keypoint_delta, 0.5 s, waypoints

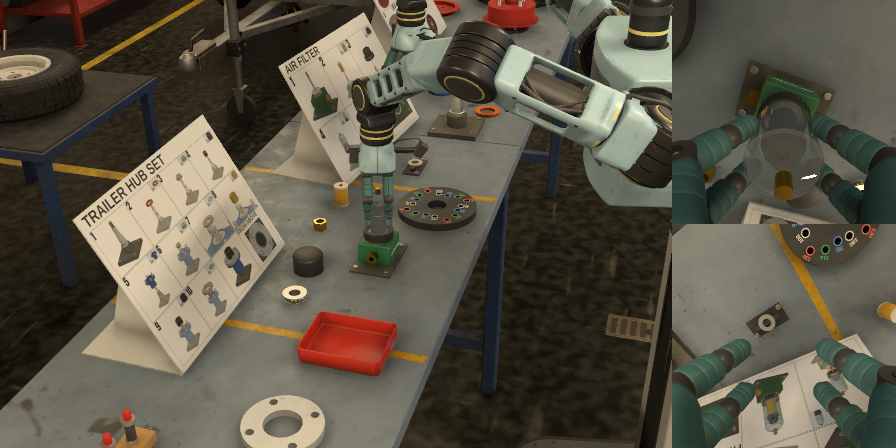R 131 685 1794, 0 100 0, -79 0 -62, 46, tips 19 -31 131, 19 31 131, -19 31 131, -19 -31 131. L 45 786 1441, 0 100 0, -2 0 -100, 34, tips 19 25 130, 19 -25 130, -19 -25 131, -19 25 130. Base. Camera 904, -2 50 87, 100 4 0

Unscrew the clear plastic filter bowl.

R500500500503500502496500497t500500499i500500500m500500500r500500500 L499500500479501495523501506t500505500i500496500m500495500r500505500 B500500500
